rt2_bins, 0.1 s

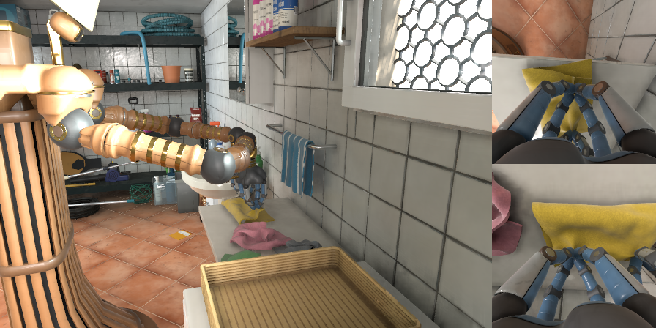R 730 -43 58, 12 1 -99, 68 73 8, 2, tips 0 -10 179, 9 0 178, -1 11 178, -13 3 180. L 733 107 56, 11 1 -99, 68 73 9, 6, tips 0 12 179, 11 2 176, -1 -14 179, -16 -1 180. Base. Camera 264 -1393 611, 29 92 -25, 95 -31 -1

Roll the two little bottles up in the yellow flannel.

0 131 128 125 128 127 128 255 128 128 128 128 128 128 128 128 128 128 128 128 131 128 124 128 127 128 255 128 128 128 128 128 128 128 128 128 128 128 128 128 128 128
